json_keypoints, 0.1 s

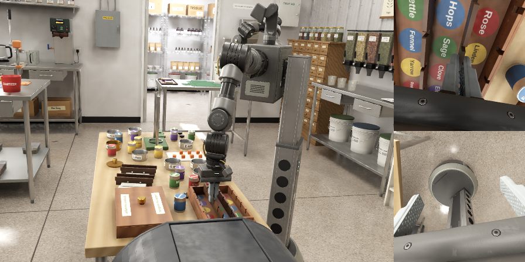R 319 -379 383, 0 0 -100, -48 -88 0, 110. L 30 755 53, 0 0 -100, 81 59 0, 4. Base. Camera -357 1881 625, 37 -89 -26, -92 -40 6
{"right": {"points": [319.3, -379.3, 502.8, 350.2, -322.2, 382.8, 287.9, -436.3, 382.9]}, "left": {"points": [29.2, 755.6, 173.1, 39.3, 762.5, 53.1, 20.0, 748.5, 53.1]}, "base": [0.0, 0.0, 0.000]}

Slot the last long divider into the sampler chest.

{"right": {"points": [319.2, -379.7, 502.7, 350.2, -322.6, 382.7, 287.8, -436.7, 382.7]}, "left": {"points": [29.9, 756.0, 168.7, 38.3, 761.6, 48.7, 22.1, 749.8, 48.7]}}
